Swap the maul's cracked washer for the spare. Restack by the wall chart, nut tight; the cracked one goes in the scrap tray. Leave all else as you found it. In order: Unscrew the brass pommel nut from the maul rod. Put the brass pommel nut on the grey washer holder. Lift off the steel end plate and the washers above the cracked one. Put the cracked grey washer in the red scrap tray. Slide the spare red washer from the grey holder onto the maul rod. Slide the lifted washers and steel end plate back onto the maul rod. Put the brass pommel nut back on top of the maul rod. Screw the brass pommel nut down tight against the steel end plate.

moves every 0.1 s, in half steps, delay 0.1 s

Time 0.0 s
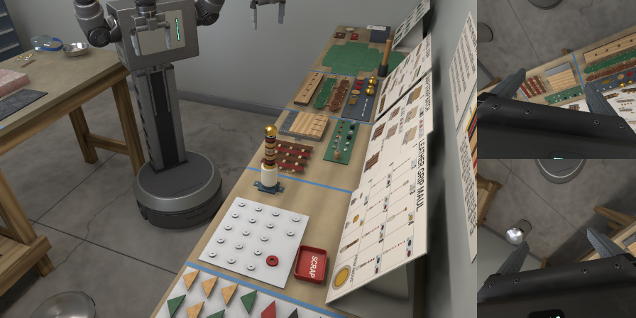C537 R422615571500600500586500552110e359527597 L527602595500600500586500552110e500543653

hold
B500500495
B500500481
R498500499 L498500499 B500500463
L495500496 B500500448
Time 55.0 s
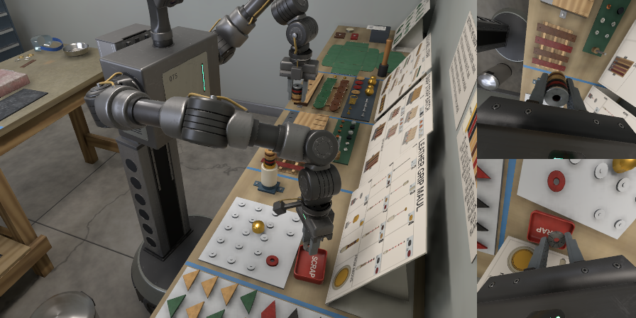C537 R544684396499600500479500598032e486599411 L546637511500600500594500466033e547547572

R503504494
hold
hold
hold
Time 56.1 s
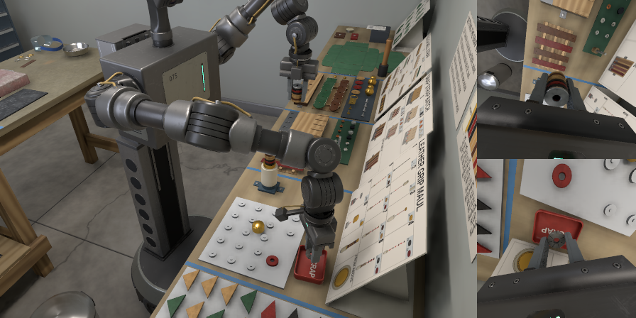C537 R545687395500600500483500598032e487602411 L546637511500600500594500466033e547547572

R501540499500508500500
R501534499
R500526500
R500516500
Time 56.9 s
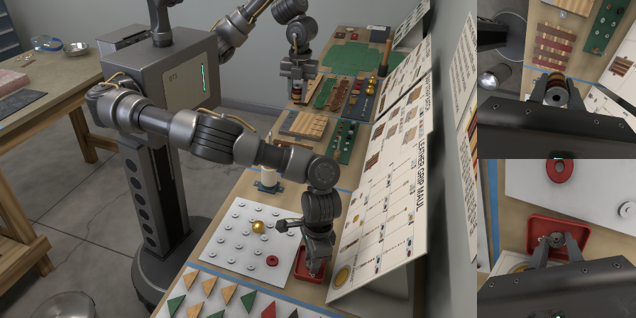C537 R546697394500600500487500599040e488608412 L546637511500600500594500466033e547547572

R497496500
R499480499
R497460500500500500503
R485446505500494500500
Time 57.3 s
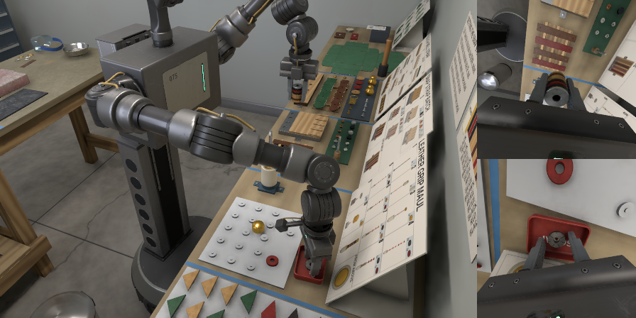C537 R546694394500600500487500599047e487605411 L547637511500600500594500466033e547547572

R466444506500488500500
R441464509500486500500e440446442
R422486514500486500500e428460433
R415498516501488501500e425474436
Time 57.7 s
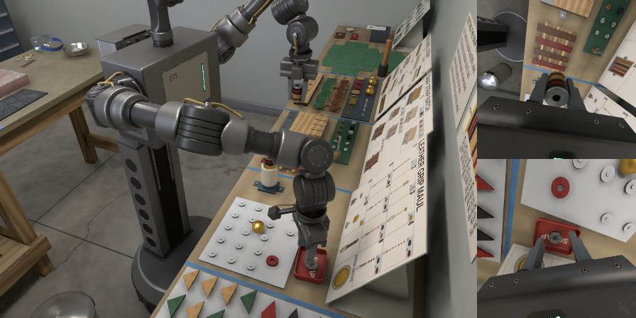C537 R537685396500600499479501598047e476595400 L547637511500600500594500466033e547547572

R422500514501488501500e434484447
R441500512501490501500e450490463
R459500511501494501500e467496477
R477502506e483496489
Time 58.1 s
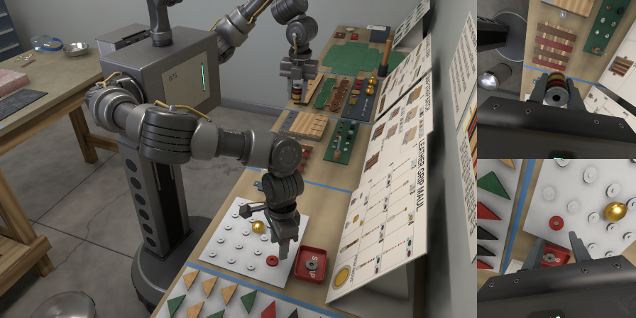C537 R522685399500600500471500596047e464592391 L546636511500600500594500466033e548547572

hold
R499500499
hold
hold
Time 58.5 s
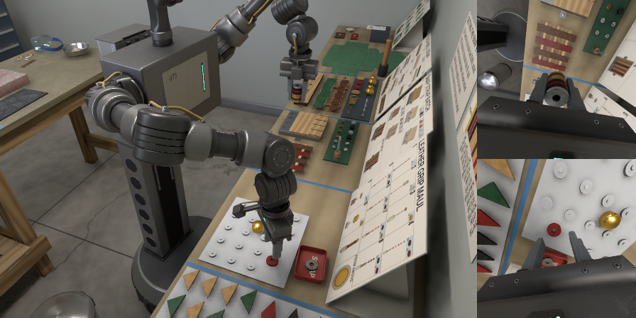C537 R520685399500600500471500596047e464592391 L547637511500600500594500466033e548547572

hold
R501514499
R501530496
R500540494
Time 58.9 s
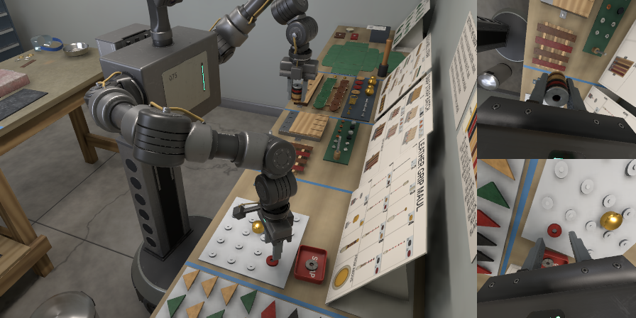C537 R520688399500600500471500596047e465594391 L546637511500600500594500466033e548547572

R501538496
R500532497
R500526500
R500516500
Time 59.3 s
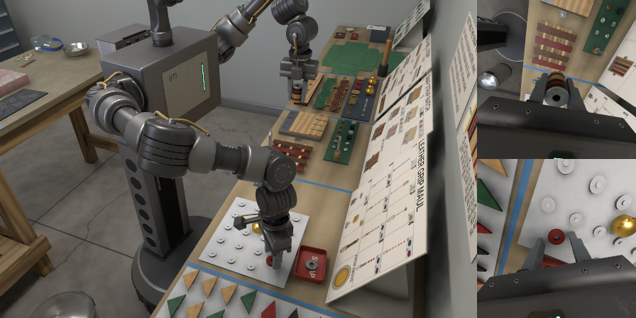C537 R520695398500600500471500596047e466599391 L546637511500600500594500466033e548547572

R500508500
R500502500
hold
R500498500500498500460
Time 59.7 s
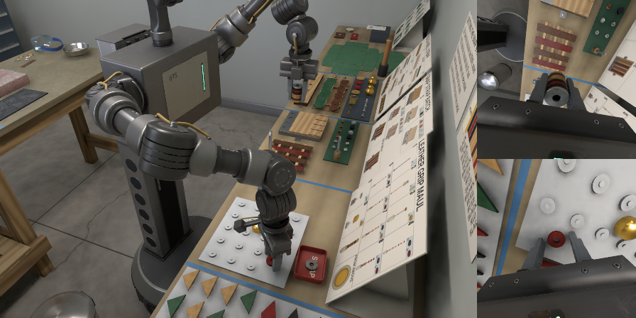C537 R520696398500600500471500596047e466600391 L546637511500600500594500466033e548547572

R500498500500498500460
R500500500500500500460
R500500500500500500460
R500500500500500500490
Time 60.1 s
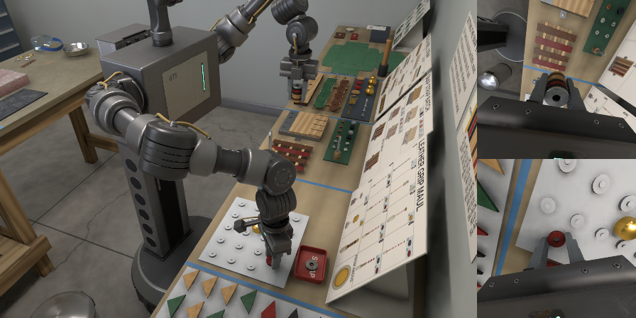C537 R520696398500600500470500595032e466600391 L546637511500600500594500466033e548547572

R500500500500500500490
R500498500499500499490
R500484500500494500500
R500464503500486500500
R500444508500478500500
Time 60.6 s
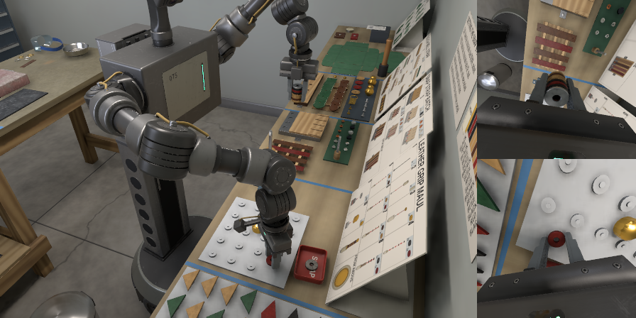C537 R521694398500600500467500594032e465597391 L546637511500600500594500466033e548547572

R499430516500472500500e492446509
R499426530500466500500e496440516
R502432547500464500500
R502438561501464501500
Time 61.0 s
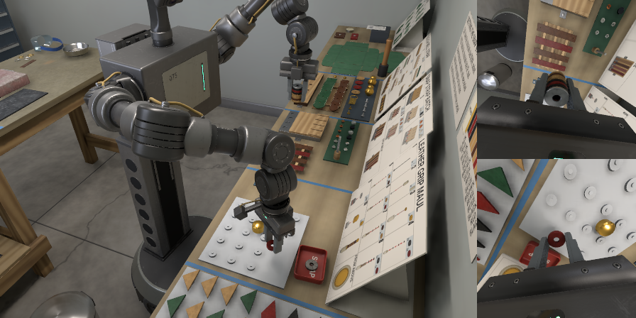C537 R521679402501600500447501585032e464586393 L546637511500600500594500466033e548547572

R503440569501464501500
R501442574500464500500
R503442572500464500500
R501442574501464501500
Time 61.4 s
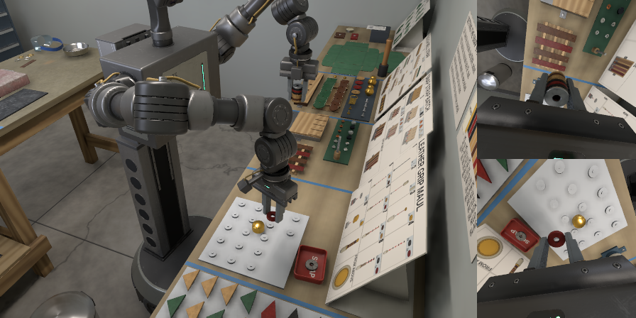C537 R521667417501600500426501568032e466576399 L547637511500600500594500466033e548547572

R503444572501464501500e512454539
R503444572500466500500e511452544
R503444572500466500500
R501444574500464500500
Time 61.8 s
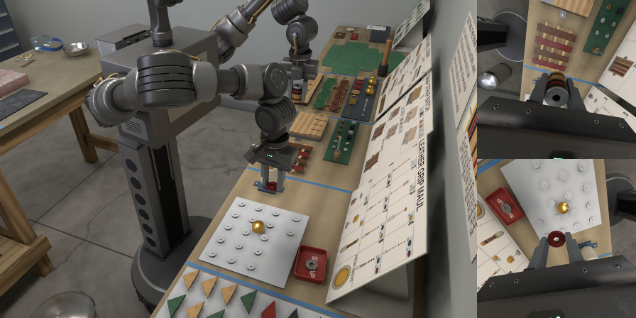C537 R522655433500600500411501546032e468566408 L546637511500600500594500466033e547547572

R501444574501464501500
R501450574501464501500
R503458575500464500500
R504466582500464500500
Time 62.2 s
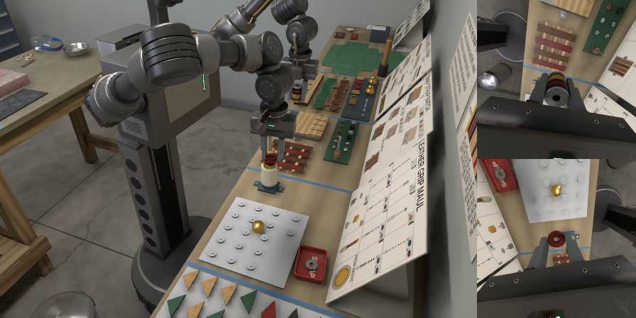C537 R522643448500600500402500521032e470559418 L546637511500600500594500466033e547547572

R503474583500466500500
R503484583500466500500e519480555
R503492581500466500500e519484555
R503498566501474501500e519492544
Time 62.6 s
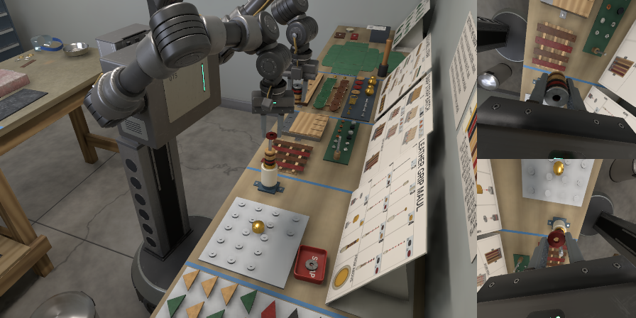C537 R523639466500600499400500495032e475554430 L546637511500600500594500466033e547547572

R502500547503482500500e512496528
R502500524e506498514
Re501500504
R499498499500500500500
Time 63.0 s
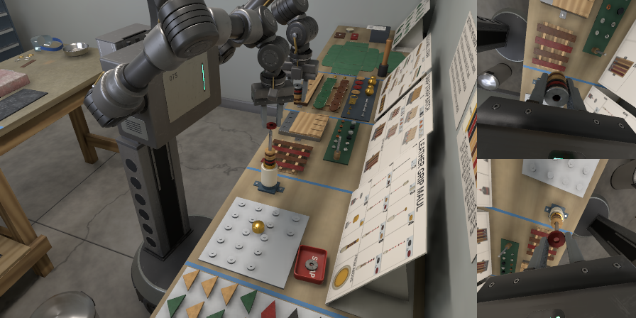C537 R523638475500600500401500484032e476554434 L547637511500600500594500466033e547547572

hold
R500502500
R500510500
R499516499
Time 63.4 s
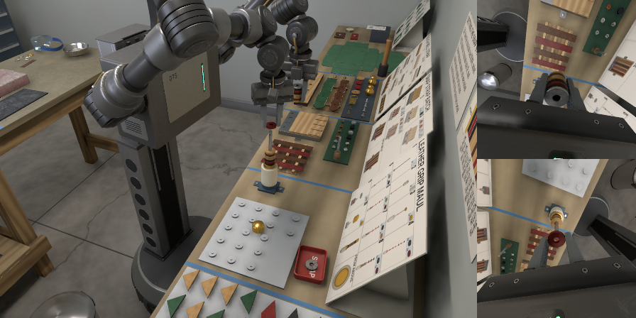C537 R523639475500600500401500484032e477554434 L546637511500600500594500466033e547547572

R499516499
R499514499
R500512500
R500512500
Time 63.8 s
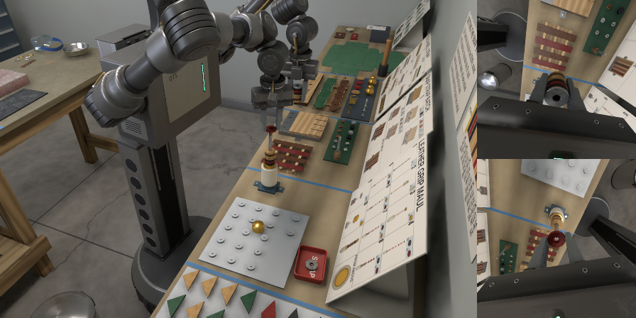C537 R523642474500600500401500484032e478556433 L546637511500600500594500466033e547547572

hold
hold
hold
hold
hold
